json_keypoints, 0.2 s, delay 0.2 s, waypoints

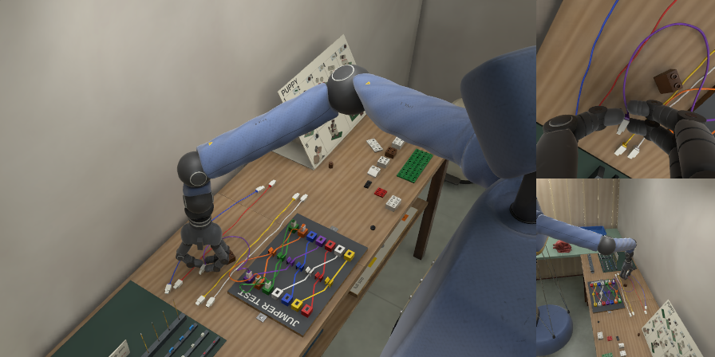R 814 -29 31, -2 4 -100, -74 -68 -2, 3, tips 0 -13 158, 15 11 159, -15 12 160. Base. Camera -80 654 1445, 49 -52 -69, -73 -68 -1
{"arm": {"points": [816.3, -34.7, 151.2, 822.3, -21.8, 31.6, 805.8, -37.0, 31.2], "thumb": [0.0, -13.4, 158.1], "index": [15.2, 11.1, 158.7], "middle": [-15.2, 12.1, 160.3]}, "base": [0.0, 0.0, 0.000]}

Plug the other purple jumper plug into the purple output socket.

{"arm": {"points": [760.9, -71.4, 235.2, 812.9, -69.0, 126.7, 797.3, -80.0, 120.8], "thumb": [0.0, -12.2, 158.1], "index": [15.2, 11.9, 159.3], "middle": [-15.2, 7.8, 158.8]}, "base": [0.0, 0.6, 0.000]}
